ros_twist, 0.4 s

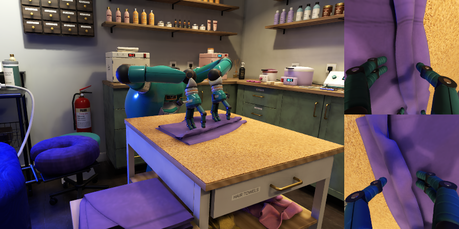R 612 -290 814, 34 -8 -94, -92 20 -35, 63, tips 0 -41 145, 12 39 146, -12 39 146. L 602 -71 814, 34 -7 -94, 92 -20 34, 62, tips 0 40 146, 12 -39 146, -12 -39 147. Base. Camera 1267 -1100 1102, -70 68 -22, 70 72 1

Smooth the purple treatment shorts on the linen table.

right_twist: {linear: {x: 0.009, y: -0.001, z: 0.010}, angular: {x: 0.00, y: 0.00, z: 0.00}}
right_gripper: {position: 0.065}
right_thumb: {thumb_x: 0.000, thumb_y: 0.000, thumb_z: 0.000}
right_index: {index_x: 0.000, index_y: 0.000, index_z: 0.000}
right_middle: {middle_x: 0.000, middle_y: 0.000, middle_z: 0.000}
left_twist: {linear: {x: 0.009, y: -0.002, z: 0.008}, angular: {x: 0.00, y: 0.00, z: 0.00}}
left_gripper: {position: 0.063}
left_thumb: {thumb_x: 0.000, thumb_y: 0.000, thumb_z: 0.000}
left_index: {index_x: 0.000, index_y: 0.000, index_z: 0.000}
left_middle: {middle_x: 0.000, middle_y: -0.004, middle_z: -0.001}
cmd_vel: {linear: {x: 0.000, y: 0.000}, angular: {z: 0.000}}
